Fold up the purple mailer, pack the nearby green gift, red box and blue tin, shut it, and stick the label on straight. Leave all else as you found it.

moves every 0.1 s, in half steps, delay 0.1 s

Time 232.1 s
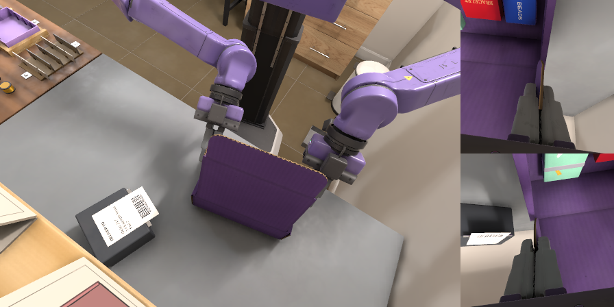C562 R498629309473554420595501468006e441578391 L548623287476579443592498460006e637555345

R511532515450510517500 L507530528455492521500
R508532515452504519500 L509530526456498520500
R505524512464500516500 L507524519467500513500
hold
R500506503 L500506506
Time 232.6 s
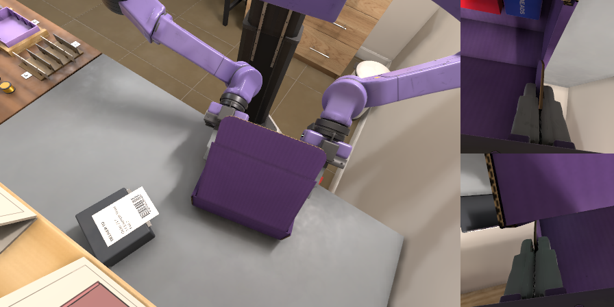C562 R499634311466527410594500465006e446587391 L550628292470558424593499463006e642563348

hold
hold
L499500501500502500500
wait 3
L499500501500500500540
L499500501500500500540
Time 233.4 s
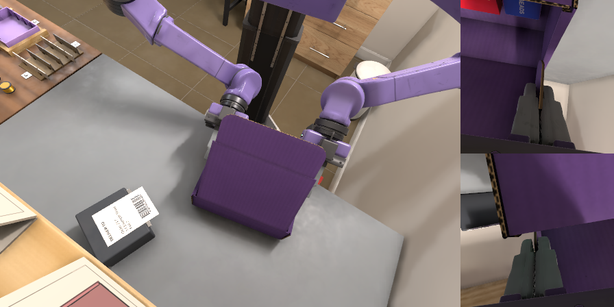C562 R499634312466526410594501465006e447587391 L550628292470557424593499463009e642564349

L500500500500500500524
hold
L504496504
L522474530500498500500
L539450558
